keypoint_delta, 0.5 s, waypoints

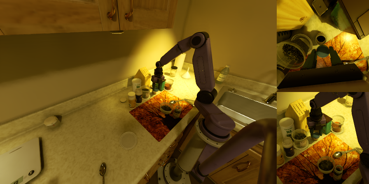R 157 453 665, 0 100 0, 96 0 27, 43. Camera 532, 0 59 81, 100 0 0

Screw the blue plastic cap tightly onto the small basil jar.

R490509529509501503490501498
